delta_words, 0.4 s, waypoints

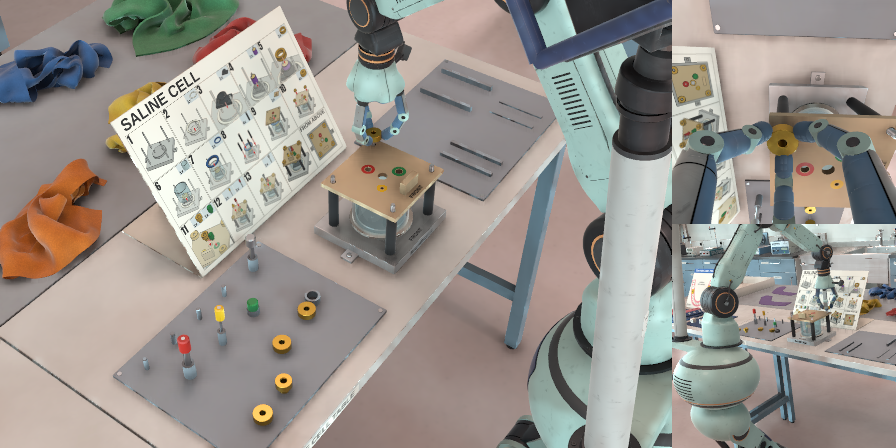R 60 959 1197, 0 100 0, 44 0 -90, 24, tips 0 -21 146, 17 9 146, -17 10 146. Base. Camera 1100, 0 70 71, 100 1 0

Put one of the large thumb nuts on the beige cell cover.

R down 8 close 14t500510496i486493493m512494495 B500500500
